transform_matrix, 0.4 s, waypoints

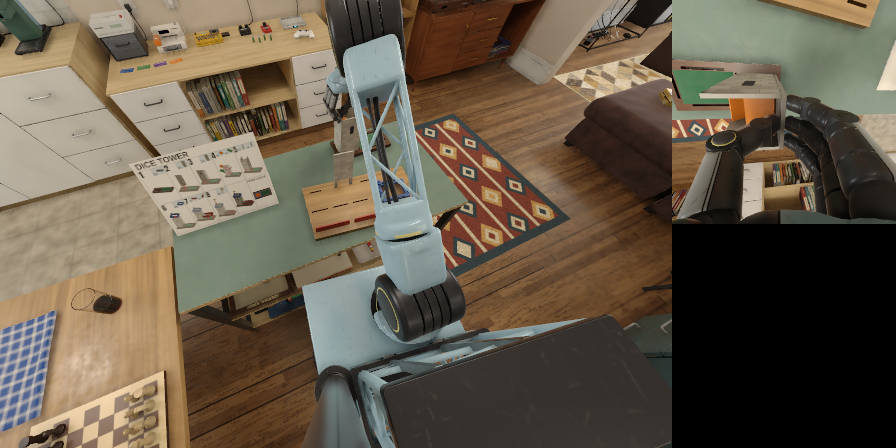R 856 -46 218, -2 14 -99, -13 98 14, 0, tips 0 -15 175, 30 8 178, 0 8 177, -30 8 178. Camera -4 187 844, 48 -12 -87, -25 -97 0
matrix: -0.991 -0.129 -0.021 0.856 -0.131 0.981 0.140 -0.046 0.003 0.142 -0.990 0.218; gripper: 0.000; thumb: 0.000 -0.015 0.175; index: 0.030 0.008 0.178; middle: 0.000 0.008 0.177; ring: -0.030 0.008 0.178

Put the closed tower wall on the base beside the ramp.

matrix: -0.991 -0.129 -0.021 0.856 -0.131 0.981 0.140 -0.046 0.003 0.141 -0.990 0.218; gripper: 0.004; thumb: 0.000 -0.017 0.175; index: 0.030 0.010 0.178; middle: 0.000 0.010 0.177; ring: -0.030 0.010 0.178
